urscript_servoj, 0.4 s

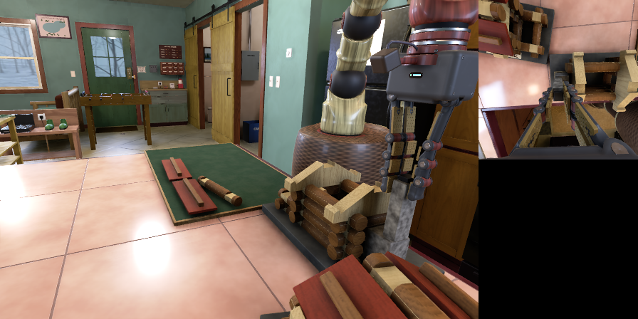R joints -35 33 19 62 -1 64 -123, 630 412 178, 2 -1 -100, -37 -93 0, 21. Torso joints 293. Camera 1075 524 331, -66 -69 -30, -73 68 1
servoj([-0.6081, 0.5675, 0.3389, 1.0894, -0.0201, 1.1248, -2.1429])
rq_move(214)
set_torso([0.293])

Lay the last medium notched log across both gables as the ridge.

servoj([-0.6079, 0.5635, 0.3413, 1.0933, -0.0202, 1.1171, -2.1435])
rq_move(192)
